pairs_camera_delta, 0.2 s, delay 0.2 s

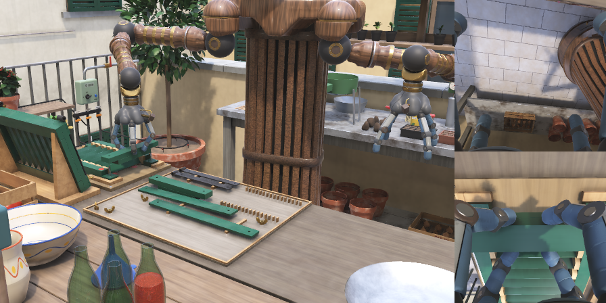R -375 -14 2016, -1 95 31, -99 4 -15, 60, tips 0 -39 178, 37 -3 177, -3 40 177, -41 3 177. L 587 -23 1657, 0 95 31, -95 9 -29, 195, tips 0 110 179, 110 0 179, 0 -110 179, -110 0 179. Base. Camera 728, 1 -95 -31

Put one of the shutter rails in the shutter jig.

R: position x=+0 y=+13 z=+3 rotation rx=-0.4 ry=+0.1 rz=+0.2 grip=-15 thumb thumb_x=+0 thumb_y=+13 thumb_z=-5 index index_x=-15 index_y=+12 index_z=-6 middle middle_x=+11 middle_y=-15 middle_z=-6 ring ring_x=+16 ring_y=-14 ring_z=-7 | L: position x=+0 y=+0 z=+0 | base forward=+0 left=+0 turn_left=+0.0
